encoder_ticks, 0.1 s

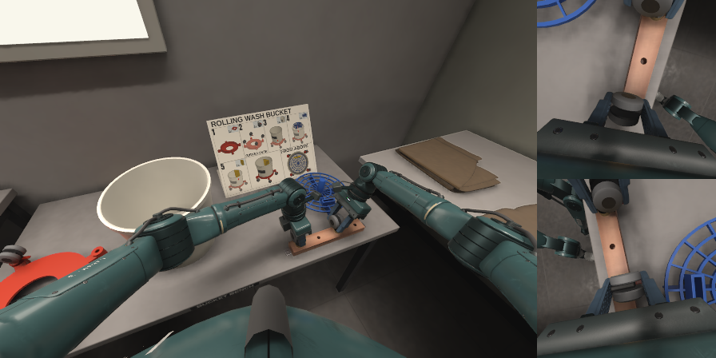R joints 56 30 -64 48 88 -82 -99, 528 -232 51, -19 38 -90, 94 34 -6, 47. L joints 56 -4 -77 56 59 -74 -11, 477 -96 50, 0 -18 -98, -93 -35 6, 47. Torso joints 395. Base. Head 0 42. Camera 113 0 629, 74 0 -67, 0 -100 0
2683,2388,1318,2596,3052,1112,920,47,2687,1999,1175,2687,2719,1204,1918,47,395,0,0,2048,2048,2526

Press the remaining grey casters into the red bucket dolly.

2683,2390,1319,2600,3052,1111,922,38,2688,2000,1176,2690,2719,1202,1920,38,395,0,0,2048,2048,2525
